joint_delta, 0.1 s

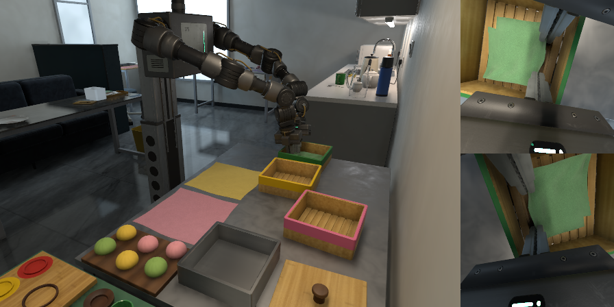R joints 68 -4 -99 34 -55 -5 40, 639 -37 38, 16 14 -98, 99 -6 15, 3. L joints 72 2 -114 42 -39 14 44, 644 44 39, 12 -36 -93, -99 6 -15, 2. Torso joints 846. Base. Camera 951 -1242 548, -42 82 -38, 89 45 -1

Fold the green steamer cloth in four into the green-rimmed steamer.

R501497500490496509496512 L500495497488496511499513 B500500500
